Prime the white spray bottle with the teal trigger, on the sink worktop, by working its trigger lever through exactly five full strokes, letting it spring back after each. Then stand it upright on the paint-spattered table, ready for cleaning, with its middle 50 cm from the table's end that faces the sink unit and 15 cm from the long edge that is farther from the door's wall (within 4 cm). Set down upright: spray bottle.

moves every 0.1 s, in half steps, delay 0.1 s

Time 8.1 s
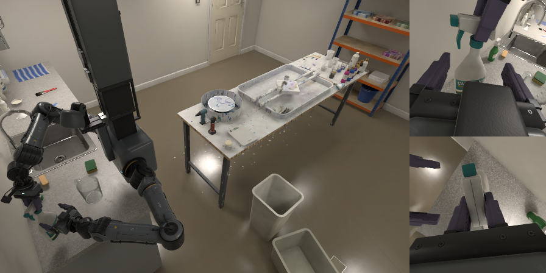C543 R317751397498598480400500508029e311686487 L334756391408517536536500593094e474741363

R507480507499534501500e518484505 L490496504507498519500
R506482506500528500500e520484503 L491496503505498514500e492508494
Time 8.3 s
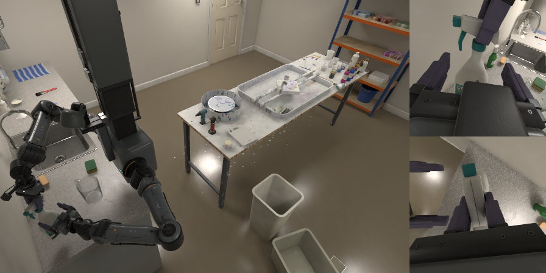C543 R318750398495598480402500521029e313684487 L332755392407508536536500593094e473741362

R504486504500518500500e517488503 L493498501504500510500e493510496
R501490501499510501500e510492504
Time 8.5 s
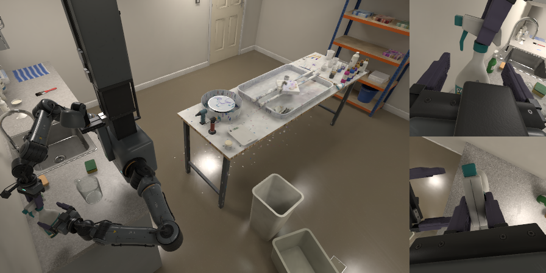C543 R319748398494598481405500532029e315683487 L331755392407502536536500593094e472742362

Re503496503
hold
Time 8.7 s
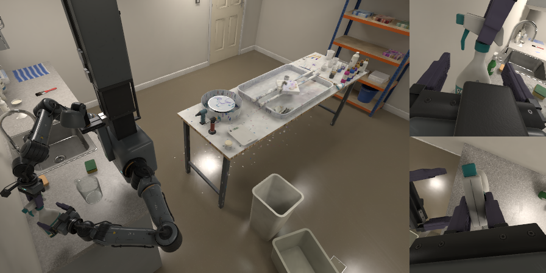C543 R319748398492598480407500536029e316682488 L331755392407500536536500593094e471743361

hold
L481498507
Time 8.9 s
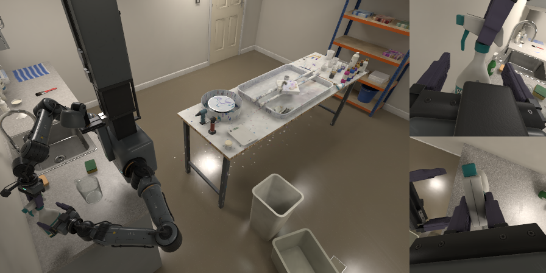C543 R319748398492598480407500536029e316682488 L331755392407500536536500593094e471743361

L462498515
L454498516
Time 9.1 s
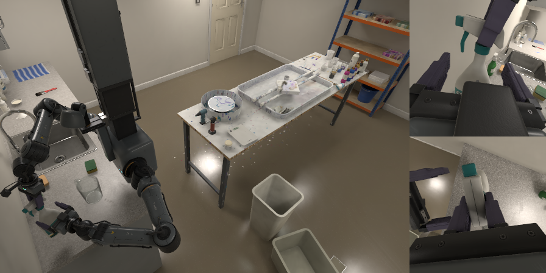C543 R319748399492598480407500536029e316682488 L328755393407500536536500593094e469742360

L456500515
L463500513
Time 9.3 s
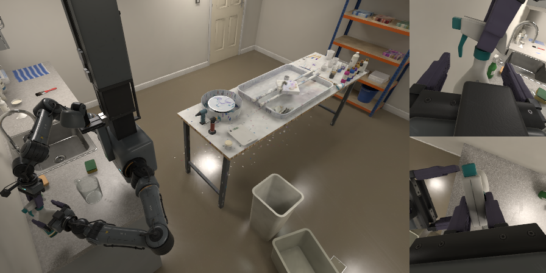C543 R319748398492598480407500536029e316682488 L323754395407500536536500593094e463740357

L467498512
L470498509
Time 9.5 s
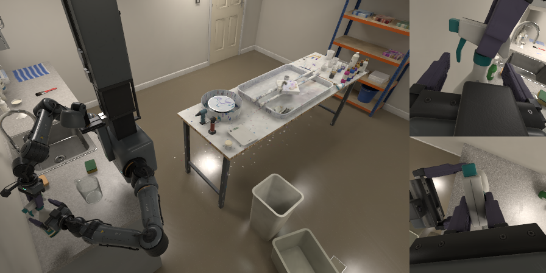C543 R319748398492598480407500536029e316682488 L318754397407500536536500593094e456738355

L474500508
L481500507
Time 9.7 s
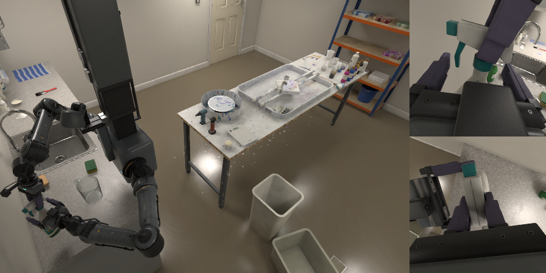C543 R319748398492598480407500536029e316682488 L316754398407500536536500593094e454738354

L486500505
Le490492498
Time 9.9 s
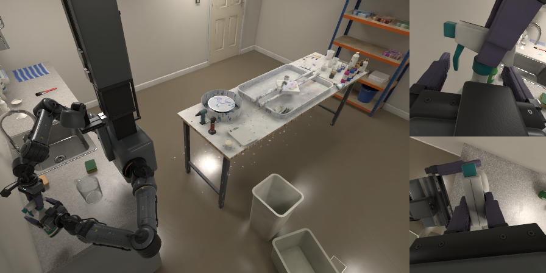C543 R319748398492598480407500536029e316682488 L314754399407500536536500593094e451737354

hold
L500500500499502501500
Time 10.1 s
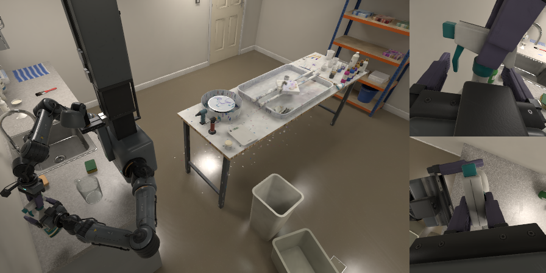C543 R319748398492598480407500536029e316682488 L314755399407500536536500593094e449736353

hold
L499500499500500500500
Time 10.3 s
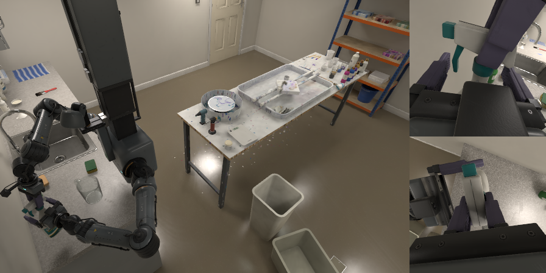C543 R319748398492598480407500536029e316682488 L314754399407500537537500593094e449736353

L499498499500500500460
L500498500500500500460
L500500500500500500460
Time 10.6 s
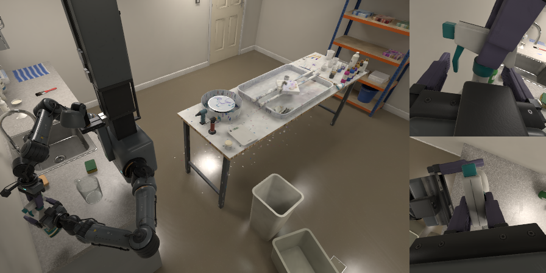C543 R319748398492598480407500536029e316682488 L314754399407500537537500593094e449736353

hold
L499500499500500500460
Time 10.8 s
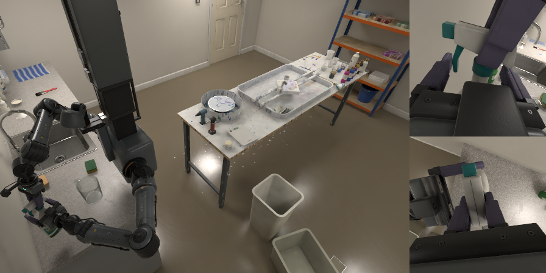C543 R319748399492598480407500536029e316682488 L314754399407500537537500593080e449736353

L500498503500500500469
hold
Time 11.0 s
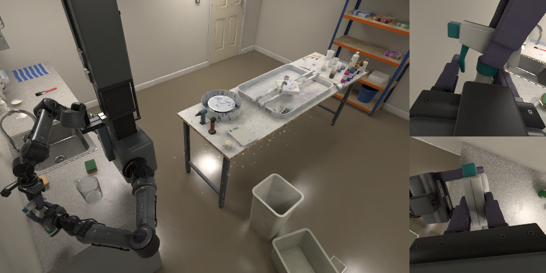C543 R319748399492598481407500536029e316682488 L313755398407500536536500593057e449736353

hold
hold
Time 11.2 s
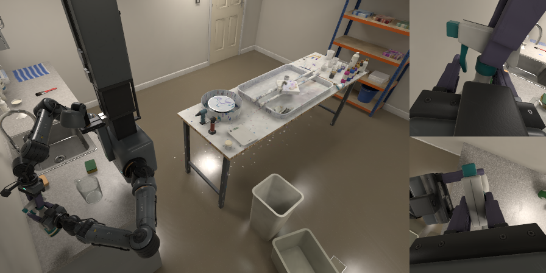C543 R319748399492598481407500536029e316682488 L313755398407500536536500593057e449736353

hold
hold
hold
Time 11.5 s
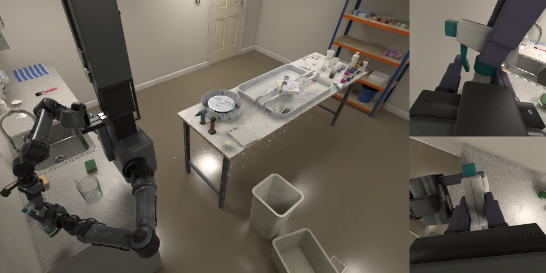C543 R319747399492598480407500536029e316682488 L314755398407500536536499593052e449736353

L500498503499502501531
hold
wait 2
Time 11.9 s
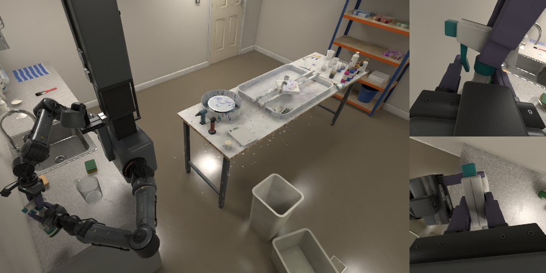C543 R319748399492598480407500536029e316682488 L313755398407500536536500593058e449736353

hold
hold
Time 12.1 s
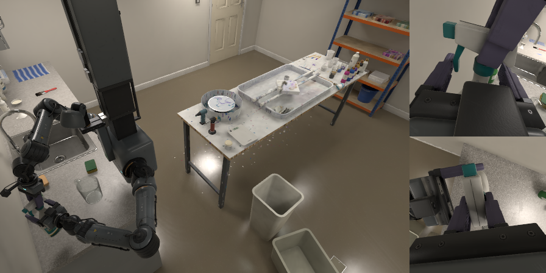C543 R319748398492598480407500536029e316682488 L314755399407500537537500593083e449736353

hold
hold
L499498499500500500460
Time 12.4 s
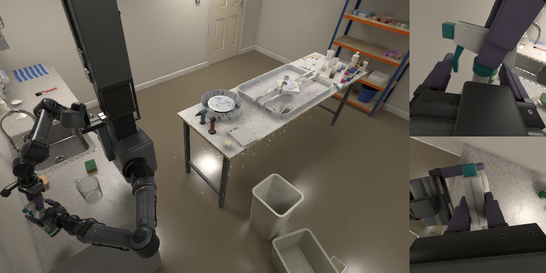C543 R319748398492598480407500536029e316682488 L314755399407500537537500593083e449736353

hold
hold
hold
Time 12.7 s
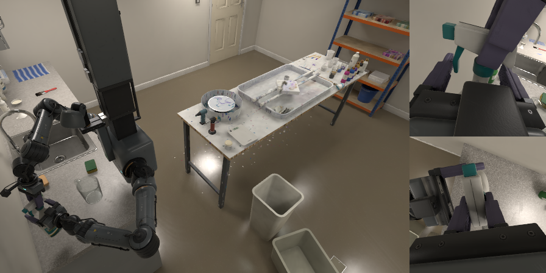C543 R319748398492598480407500536029e316682488 L314754399407500537537500593083e449736353

hold
L501500501500500500500
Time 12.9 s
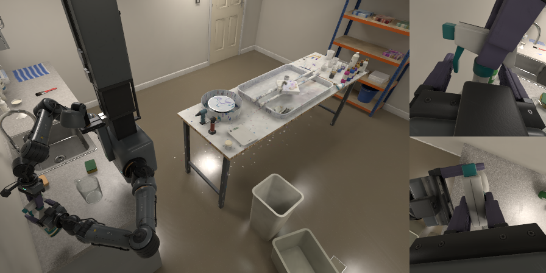C543 R319748399492598481407500536029e316682488 L313754399407500536536500593076e449736353

hold
L500498503
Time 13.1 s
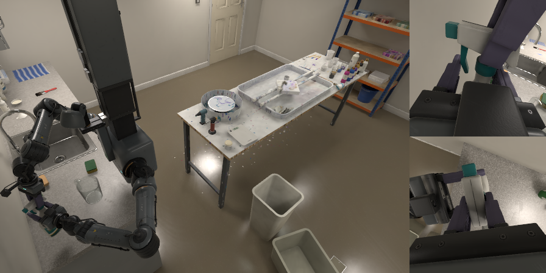C543 R319747399492598480407500536029e316682488 L314755398407500536536500593053e449736353

hold
hold
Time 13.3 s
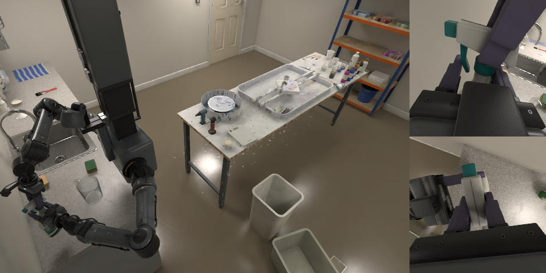C543 R319748399492598480407500537029e316682488 L314755399407500536536499593052e449736353

L500498503499502501531
hold
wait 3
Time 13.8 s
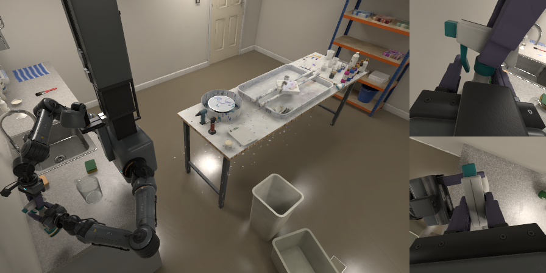C543 R319748399492598480407500537029e316682488 L313755398407500536536499593058e449736353

hold
hold
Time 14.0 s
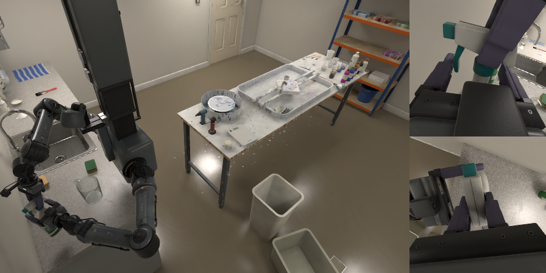C543 R319748398492598480407500536029e316682488 L314754399407500536537500593083e449736353

hold
hold
hold
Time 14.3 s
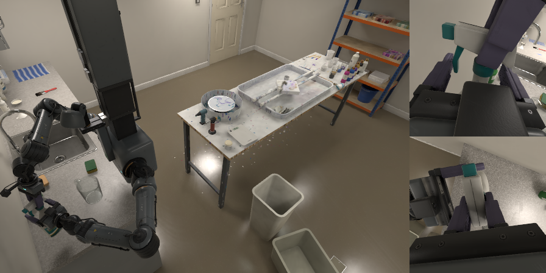C543 R319748398492598480407500536029e316682488 L314754399407500537537500593083e449736353

L499500499500500500460
hold
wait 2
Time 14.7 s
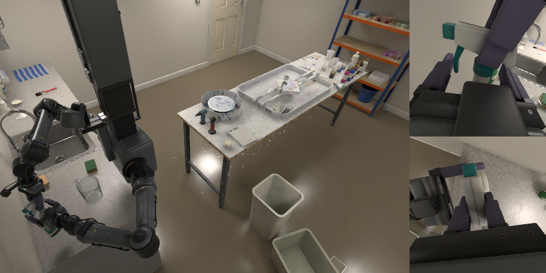C543 R319748398492598480407500536029e316682488 L313754399407500537537500593080e449736353

hold
hold
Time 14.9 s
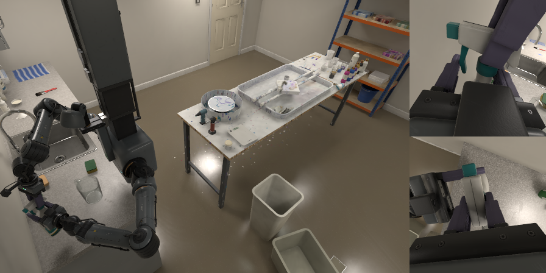C543 R319748399492598480407500536029e316682488 L313755399407500537537500593054e449736353

hold
hold
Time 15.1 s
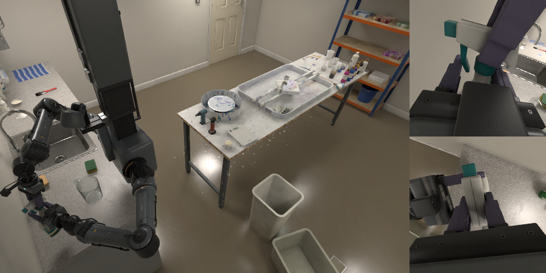C543 R319747399492598480407500537029e316682488 L313755399407500536536499593052e449736353

L501496501499500501531
hold
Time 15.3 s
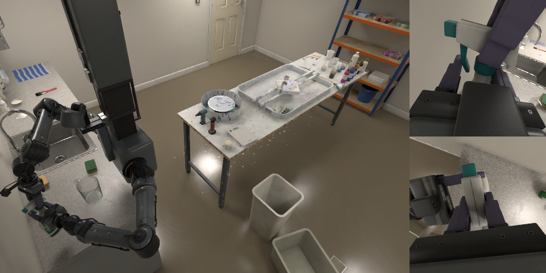C543 R319747399492598480407500536029e316682488 L314755399407500536536499593052e449736353

hold
L499498501
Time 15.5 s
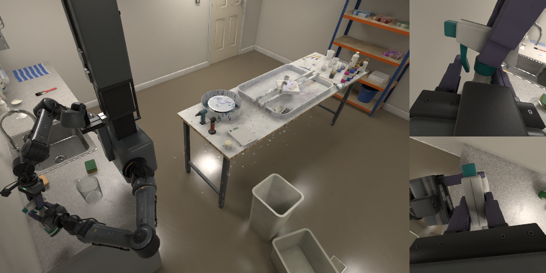C543 R319748399492598481407500536029e316682488 L314755398406499535535499594067e450736353

hold
hold
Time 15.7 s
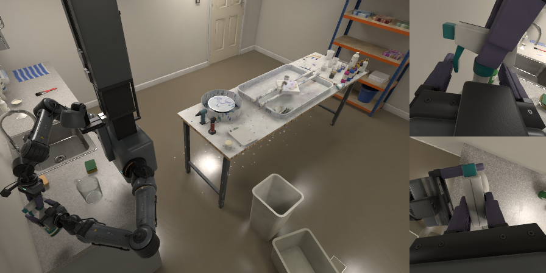C543 R319748398492598480407500536029e316682488 L314754399407499536536500593083e449736353

hold
hold
hold
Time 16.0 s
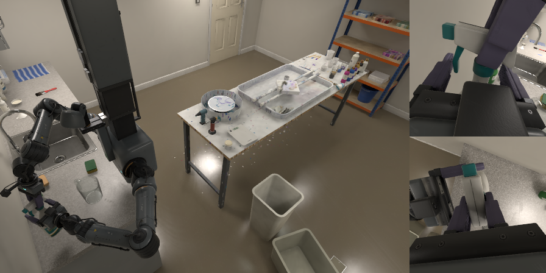C543 R319748398492598480407500536029e316682488 L314754399407499536536500593083e449736353

L500500500500500500460
hold
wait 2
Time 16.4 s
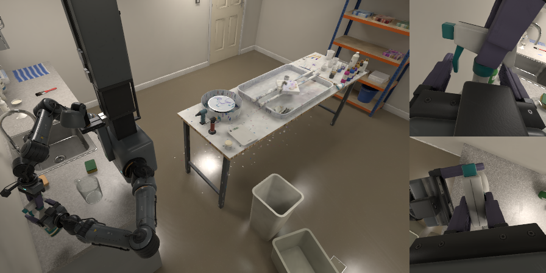C543 R319748398492598480407500536029e316682488 L314755399407499536536500593080e449736353

hold
hold
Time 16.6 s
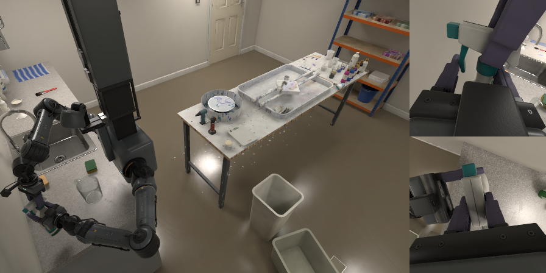C543 R319748399492598480407500536029e316682488 L314755399407499536536500593054e449737353

hold
hold
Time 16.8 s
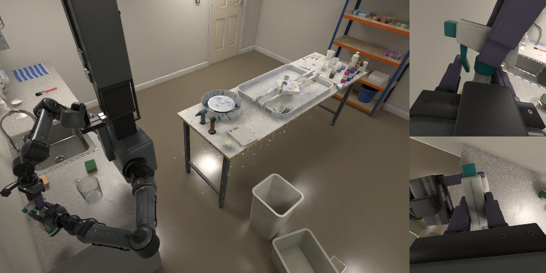C543 R319748399492598480407500536029e316682488 L314755399407499536536499593052e449737353

L499496501499502499531
hold
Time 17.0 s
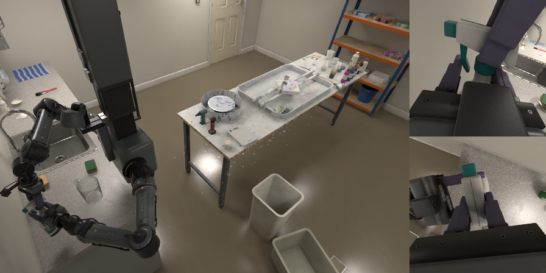C543 R319748399492598480407500536029e316682488 L314755399407500536536499593052e449737353

L499496501499500501500
hold
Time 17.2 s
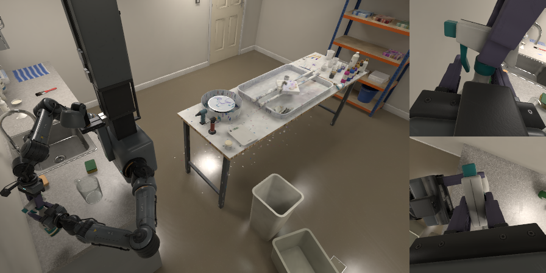C543 R319747399492598480407500536029e316682488 L314755399407500536536499593052e449736353

hold
hold
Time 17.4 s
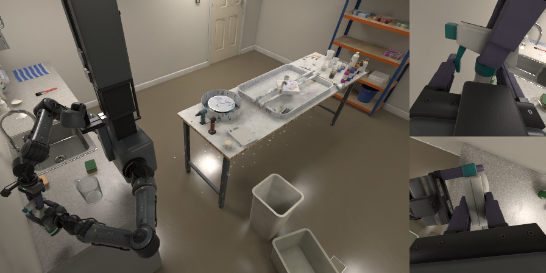C543 R319748399492598481407500536029e316682488 L314754399407500536536500593080e449736353

hold
hold
hold
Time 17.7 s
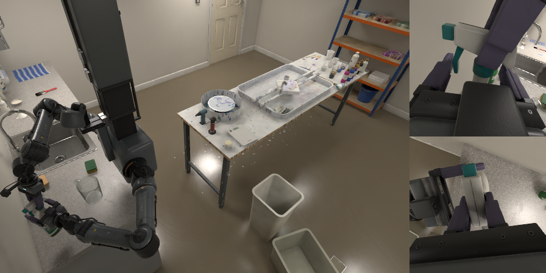C543 R319748398492598480407500536029e316682488 L313754399407500536536500593083e449736353

hold
L501500499500500500460
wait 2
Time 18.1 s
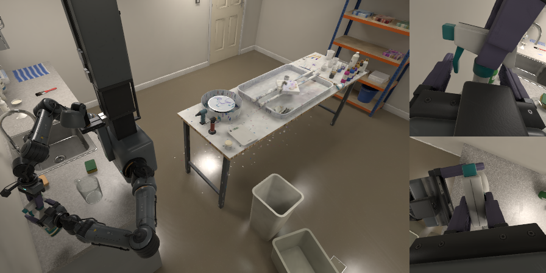C543 R319748398492598480407500536029e316682488 L314754399407500536536500593083e449736353

hold
hold
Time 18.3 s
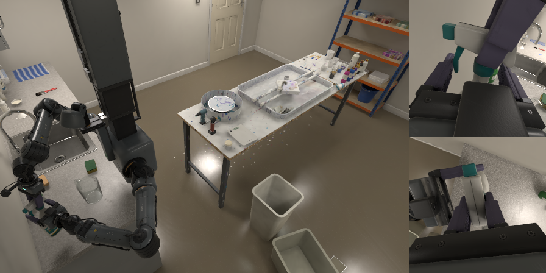C543 R319748399492598481407500536029e316682488 L314754399407500536536500593073e450736353

L500498506
hold
